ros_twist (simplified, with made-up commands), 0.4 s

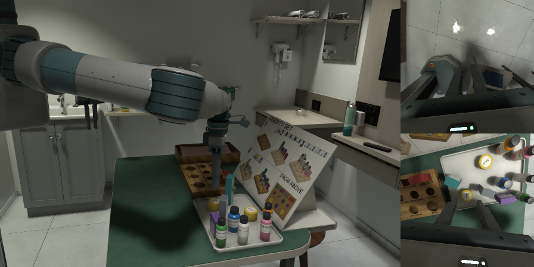R 542 -423 113, 0 0 -100, -67 -75 0, 54. L 380 375 133, 0 0 -100, 100 4 0, 22. Base. Camera -17 -1094 525, 57 77 -28, 81 -59 2

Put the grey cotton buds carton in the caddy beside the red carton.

right_twist: {linear: {x: -0.031, y: -0.112, z: -0.042}, angular: {x: 0.01, y: -0.01, z: -0.32}}
right_gripper: {position: 0.054}
left_twist: {linear: {x: 0.000, y: -0.001, z: 0.000}, angular: {x: 0.00, y: 0.00, z: 0.00}}
left_gripper: {position: 0.022}
cmd_vel: {linear: {x: 0.000, y: 0.000}, angular: {z: 0.000}}
